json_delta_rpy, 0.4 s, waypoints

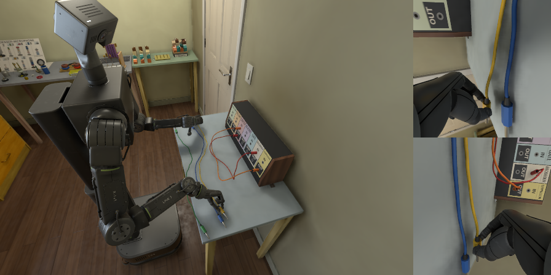R 422 -319 25, 28 -71 -65, 93 37 0, 2, tips 11 28 105, 13 49 106, 5 37 58, -8 34 52, -17 34 46. L 472 327 26, -5 76 -65, -100 -6 1, 2, tips 12 -29 104, 14 -50 106, 5 -37 55, -8 -33 50, -18 -33 45. Base. Camera 238 -688 851, 21 70 -68, 96 -28 1

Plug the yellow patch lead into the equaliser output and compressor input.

{"right": {"position": {"x": 28.1, "y": 20.9, "z": 47.5}, "rotation": {"roll": 3.9, "pitch": 6.8, "yaw": 16.6}, "grip": 0.00, "thumb": {"thumb_x": 3.0, "thumb_y": 17.2, "thumb_z": -5.7}, "index": {"index_x": 2.3, "index_y": -15.4, "index_z": -5.7}, "middle": {"middle_x": 0.0, "middle_y": 0.0, "middle_z": -2.8}, "ring": {"ring_x": 0.0, "ring_y": 0.0, "ring_z": -2.4}, "little": {"little_x": -0.2, "little_y": -0.3, "little_z": -2.9}}, "left": {"position": {"x": 16.3, "y": -20.7, "z": 41.4}, "rotation": {"roll": -3.4, "pitch": 1.3, "yaw": -23.1}, "grip": 0.00, "thumb": {"thumb_x": 3.0, "thumb_y": -14.0, "thumb_z": -4.0}, "index": {"index_x": 2.0, "index_y": 13.9, "index_z": -5.0}, "middle": {"middle_x": -0.1, "middle_y": -0.5, "middle_z": -1.6}, "ring": {"ring_x": 0.0, "ring_y": -1.0, "ring_z": -2.3}, "little": {"little_x": 0.1, "little_y": -0.5, "little_z": -1.0}}, "base": {"forward": -0.1, "left": 0.0, "turn_left": 0.0}}
